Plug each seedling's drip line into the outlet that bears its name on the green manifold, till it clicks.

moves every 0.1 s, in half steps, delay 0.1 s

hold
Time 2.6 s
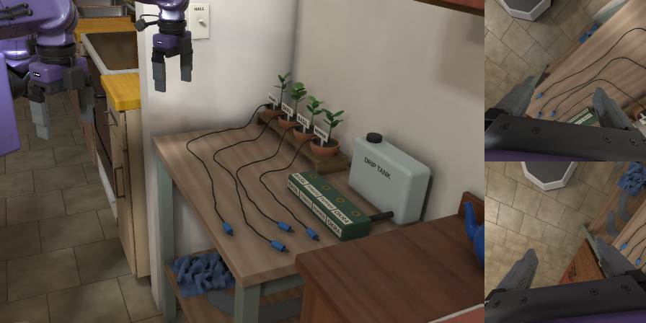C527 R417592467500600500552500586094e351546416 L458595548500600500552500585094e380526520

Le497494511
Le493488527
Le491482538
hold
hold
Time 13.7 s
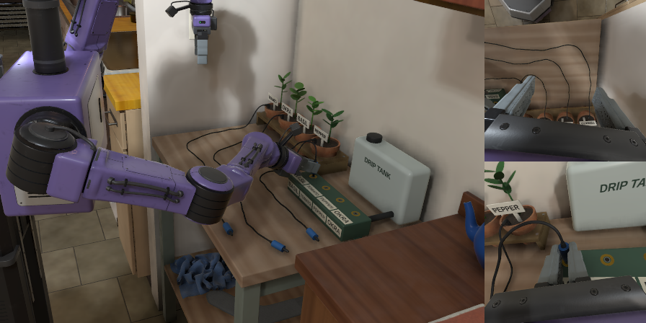C527 R555651551578542546551500414015e485615447 L471595614500600500485500599094e425523545

R499528498498500504500
R500532500
R499532498497500507500
R499538498495500508500
R499542498495500510500
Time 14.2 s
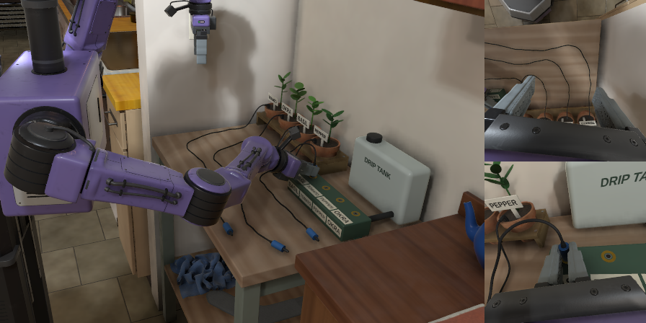C527 R554654551578542547551500414015e484616448 L470595613500600500485500599094e425523545

R499540498
hold
R502528499495500508500
R502514499498500504500
R502506499499500503500
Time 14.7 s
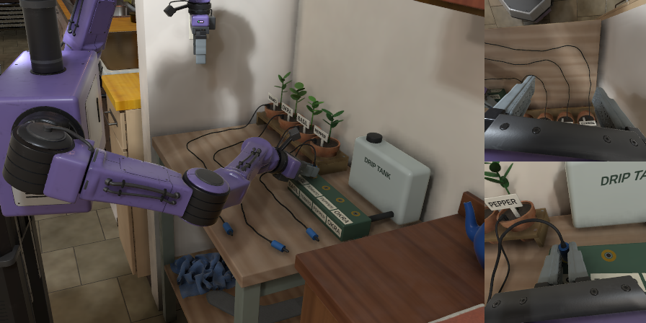C527 R554654551578542547551500414015e484616448 L470595613500600500485500599094e425523545

R502500499500500500500
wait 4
R500498500500500500517
hold
hold
hold
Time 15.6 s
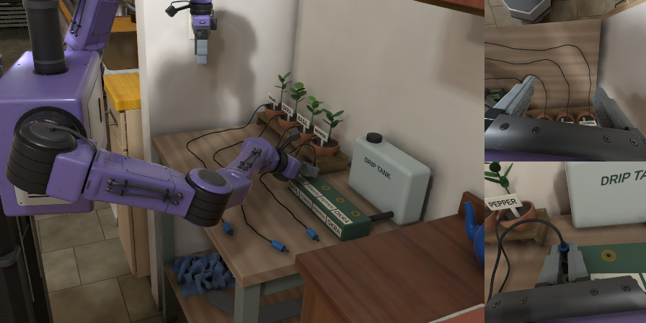C527 R554654551578542547552500414015e484616447 L471595614500600500485500599094e425523545

hold
R500500500
R496500498
R491496494
R478488487498500501500e505500478
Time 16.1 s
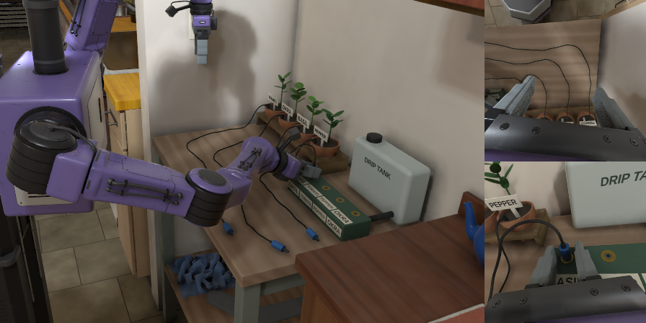C527 R554654551578542547551500414032e484616447 L471595614500600500485500599094e425523545

R465478477494498501500
R451472469484490505500
R442468458471480510500
R433470447455470515500
R427472437442462521500
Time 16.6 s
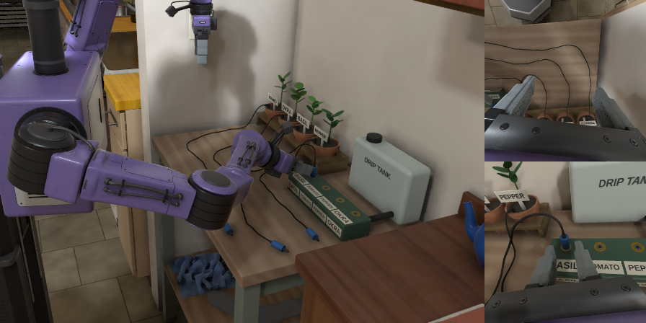C527 R546649545574549547557494418032e487613440 L471595614500600500485500599094e425524545

R418480426433456524500
R409484419429452526500
R403492414427450526500
R401496410425450527500e499412468
R400500409425450527500e497424483
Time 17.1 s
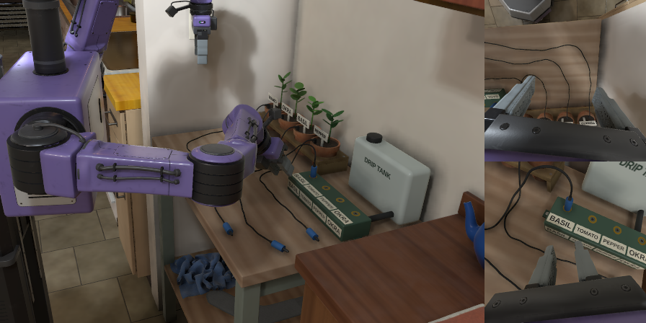C527 R530646530551577537580473447032e490593428 L471595614500600500485500599094e425524545

R399502407426450528500e494426494
R400508409426450528500
R402518407426450528500
R408530413425450527500
R416542420425452527500
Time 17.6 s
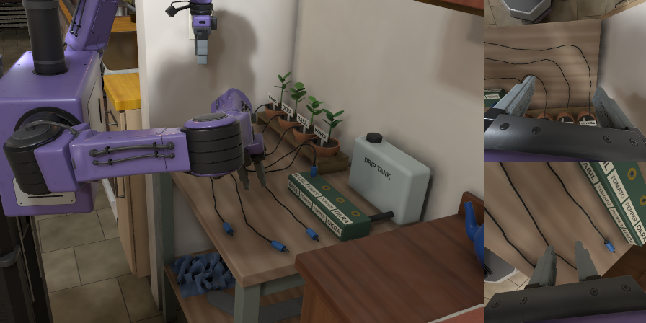C527 R510647512528596506596473492032e489579427 L471595613500600500485500599094e425524545

R428550431427452526500
R440554443431456525500
R452550456441462522500
R467538469455472515500
R480524479471482510500
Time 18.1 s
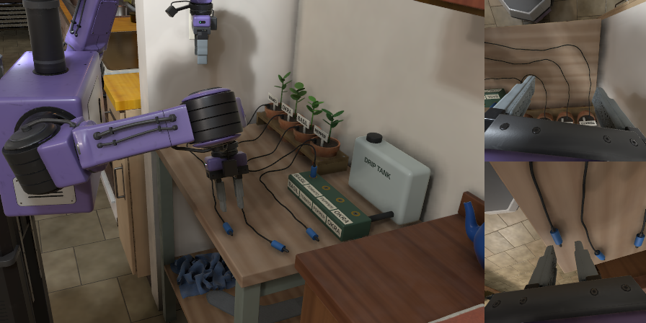C527 R497657500516593468595494530032e488573439 L471595614500600500485500599094e425524545

hold
R495504496
R499502498498498501500
hold
hold
R500514500
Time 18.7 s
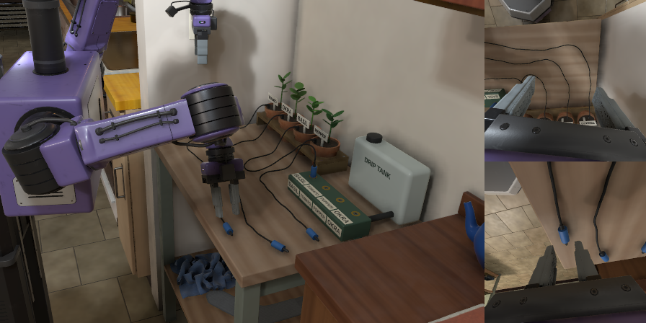C527 R495659498515591460593500536032e487573445 L471595614500600500485500599094e425524545

R500530500
R500544500
R498548501
R498540501
R500530500
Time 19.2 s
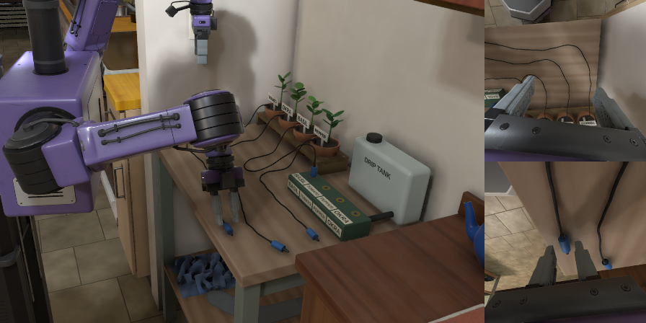C527 R495666499515591460593500536032e487576446 L471595614500600500485500599094e425524545

hold
R500508500
hold
R500502500500500500468
R500500500
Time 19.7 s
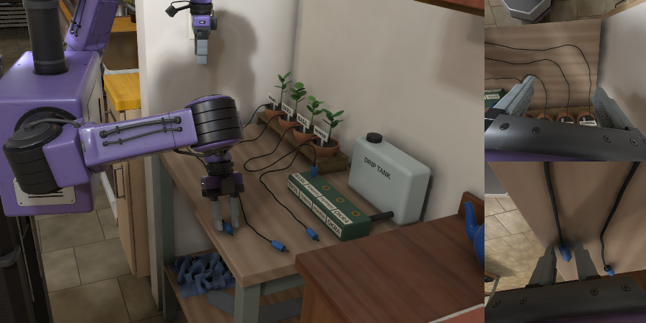C527 R495669499515591460593500536032e488578447 L471595614500600500485500599094e425524545

hold
hold
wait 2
R500490500502500499500
R501476502503502498500
R509452506515510493500
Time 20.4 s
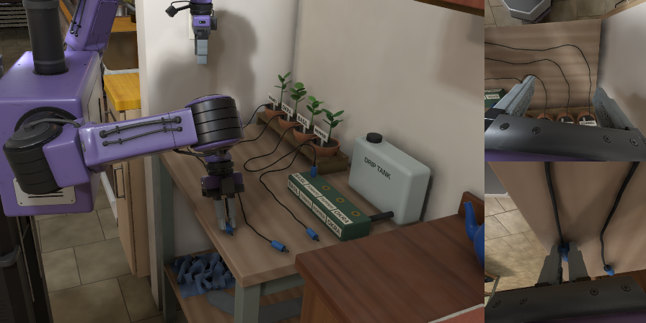C527 R495668499515591461593500536015e488578447 L471595614500600500485500599094e425524545

R521430511526520489500
R542410523543532483500
R567400537556544477500
R597402556566550474500
R621414569571554471500
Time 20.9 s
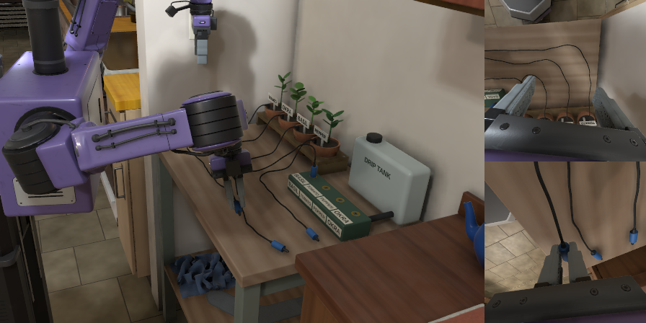C527 R503653503519596481597484516015e488573436 L471595614500600500485500599094e425524545

R644430583573556470500e508540463
R660446590575556469500
R664464593574556467500
R662480589575556466500
R646496582575556466500
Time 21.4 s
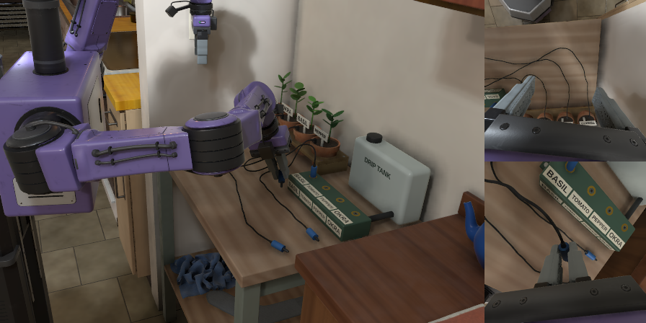C527 R532641520539591517589468467015e489579429 L471595614500600500485500599094e425524545

R631506573575556466500
R613520563575554466500
R597530551575554466500
R570538539572552468500e487604522
R546540526567548471500
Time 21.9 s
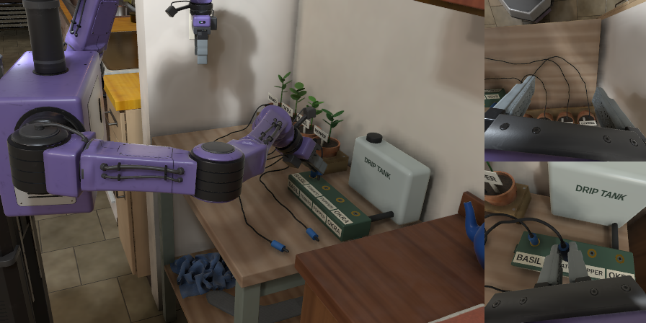C527 R557643533568564536560480423015e490595434 L471595614500600500485500599094e425524545

R524534516554538477500
R512524509538526482500
R504514507522514489500
hold
hold
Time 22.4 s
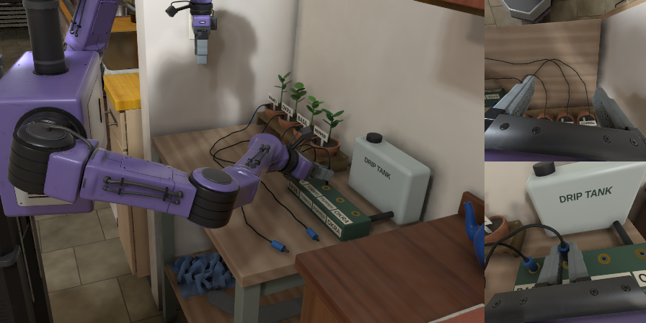C527 R561648535583543536540499409015e487610438 L471595614500600500485500599094e425524545

R500502500502502499500
hold
hold
hold
R497504499
R497508499
